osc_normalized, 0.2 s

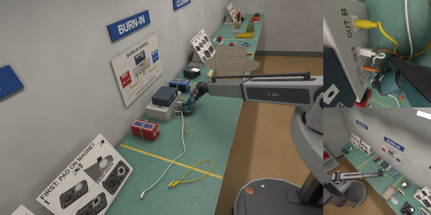R 695 -330 49, 73 68 4, 2 5 -100, 0, tips 16 44 122, 16 62 122, 6 33 71, -8 29 63, -17 31 56. Base. Camera 452 616 785, 29 -76 -58, -96 -25 -15

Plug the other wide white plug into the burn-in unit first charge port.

[0.034, -0.001, -0.004, 0.008, 0.000, -0.002, 1.00, 0.000, 0.000, 0.000, 0.000, 0.000, 0.000, 0.000, 0.000, 0.000, 0.000, 0.000, 0.000, 0.000, 0.000, 0.000, 0.000, 0.000, 0.000]
